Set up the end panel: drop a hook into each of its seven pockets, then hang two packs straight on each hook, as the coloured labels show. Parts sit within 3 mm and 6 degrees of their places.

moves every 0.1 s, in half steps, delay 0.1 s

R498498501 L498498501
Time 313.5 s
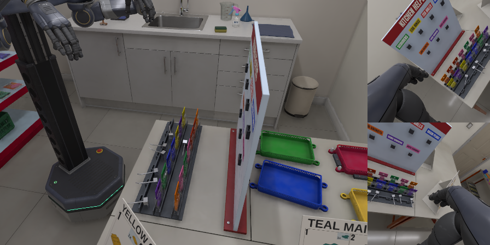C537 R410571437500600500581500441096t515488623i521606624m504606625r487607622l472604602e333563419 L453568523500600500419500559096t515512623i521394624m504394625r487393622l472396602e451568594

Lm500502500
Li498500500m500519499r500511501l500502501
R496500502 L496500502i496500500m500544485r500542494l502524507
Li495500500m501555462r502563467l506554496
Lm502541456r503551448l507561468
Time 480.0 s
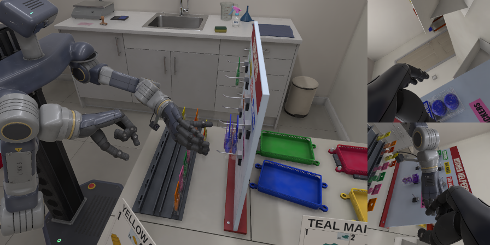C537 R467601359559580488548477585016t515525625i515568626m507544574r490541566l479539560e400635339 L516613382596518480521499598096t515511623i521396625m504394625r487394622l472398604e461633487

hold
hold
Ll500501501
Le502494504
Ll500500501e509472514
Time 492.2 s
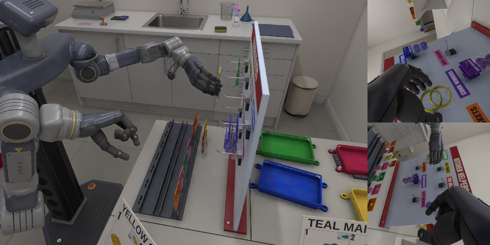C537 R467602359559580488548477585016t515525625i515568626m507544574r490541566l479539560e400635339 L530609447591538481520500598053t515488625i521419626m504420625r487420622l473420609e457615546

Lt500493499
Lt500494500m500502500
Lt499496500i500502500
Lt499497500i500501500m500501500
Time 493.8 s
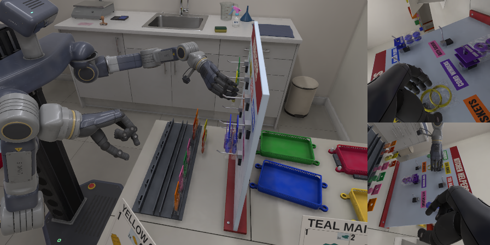C537 R467601359559580488548477585016t515525625i515568626m507544574r490541566l479539560e400635339 L545612445591536480522499598052t515487624i521419625m504420625r487420622l473420609e461618537

L503502501i500501500
hold
L497500504
Lt500497500
hold
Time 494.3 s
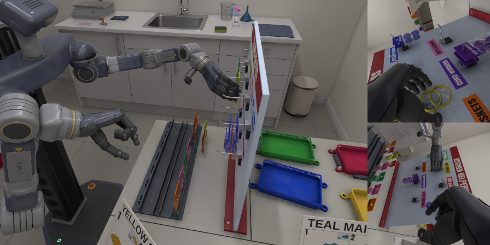C537 R467601359559580488548477585016t515525625i515568626m507544574r490541566l479539560e400635339 L546613444591536480522499598053t515487624i521419625m504420625r487420622l473420609e462619536

hold
hold
hold
L497498504
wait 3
L496502502t500498500
L496504502t499500500i500501500m500501500r500501500
Lt500502500i500498500m500498500r500498500l500498500
L496502502t501503500i500497500m500497500r500497500l500497500
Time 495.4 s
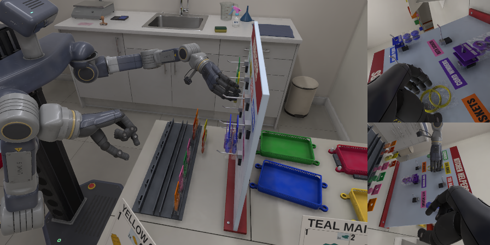C537 R467601359559580488548477585016t515525625i515568626m507544574r490541566l479539560e400635339 L546613445591536480522499598053t514488624i521419625m504420625r487420622l473420609e462619536

L482500504t501504500i500495500m500495500r500495500l500496500
L464498509r500495500l500494500
L444498514
L432498511l500497500
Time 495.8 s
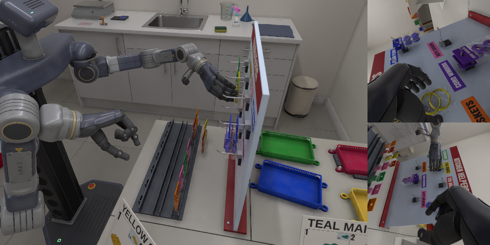C537 R467602359559580488548477585016t515525625i515568626m507544574r490541566l479539560e400635339 L543614445591536480522499598061t515491624i521415625m504415625r487415622l472415609e460619539

L428498480499500498500l500499500
L434500443497500495500
L450500411497500493500
L464498395498500492500
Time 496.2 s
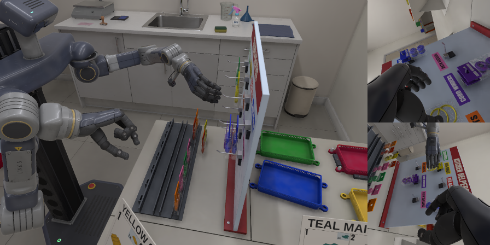C537 R467601360559580488548477585016t515525625i515568626m507544574r490541566l479539560e400635339 L528614441592534480521499598063t515492624i521414625m504415625r487414622l472412609e458617543

L472498391498500492500
L473500393496498491500e526506407
L471500394496500491500e520508404
L471498394497500490500e514510400
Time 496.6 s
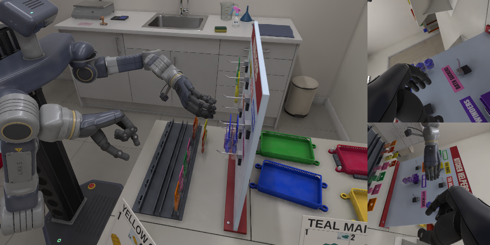C537 R467602359559580488548477585016t515525625i515568626m507544574r490541566l479539560e400635339 L522614417594528480521500598063t515492624i521414625m504415625r487414622l472412609e465617526

L472498396497500490500e506510399
L472498398496500491500e499508402
L484500408497500493500e493508408
L497498421499500494500e487504419
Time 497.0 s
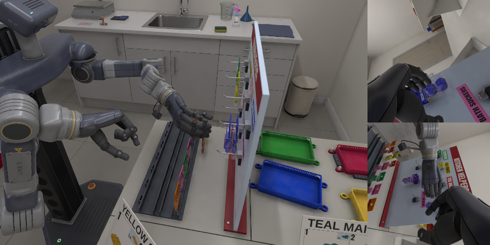C537 R467602359559580488548477585016t515525625i515568626m507544574r490541566l479539560e400635339 L517613393596521480520500598063t515492624i521414625m504415625r487414622l472412609e466619504

L515498453498500496500e490500447
L525496483e495492476
L521496501e498494496
L506496504499502498500e500500496
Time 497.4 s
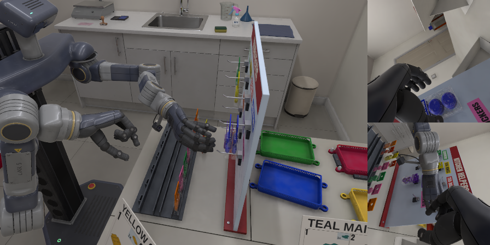C537 R467602359559580488548477585016t515525625i515568626m507544574r490541566l479539560e400635339 L519613381596519480520501598063t515492624i521414625m504415625r487414622l472412609e464618492

hold
hold
L509500500502500499500
L521502498
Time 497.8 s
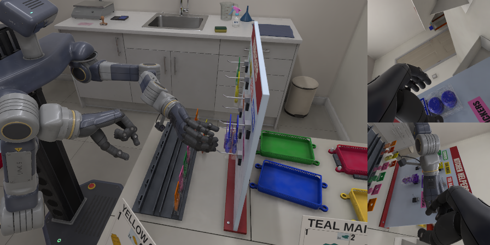C537 R467601359559580488548477585016t515525625i515568626m507544574r490541566l479539560e400635339 L520613381596518480521501598063t515492624i521414625m504415625r487414622l472412609e464618492

L528500498
L525498497
L521496498
L518496500
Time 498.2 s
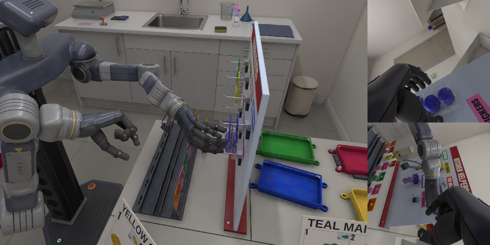C537 R467602359559580488548477585016t515525625i515568626m507544574r490541566l479539560e400635339 L526613380596518480521500598063t515492624i521414625m504415625r487414622l472412609e464617489

hold
L501498502
hold
hold
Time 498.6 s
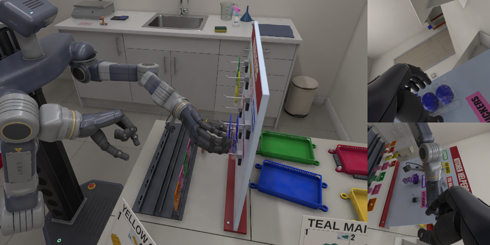C537 R467601359559580488548477585016t515525625i515568626m507544574r490541566l479539560e400635339 L529613380596518480521500598063t515492624i521414625m504415625r487414622l472412609e463617488

Lt501494500i500504500m500503500r500504500
hold
hold
Li500503500m500503500r501502500
hold
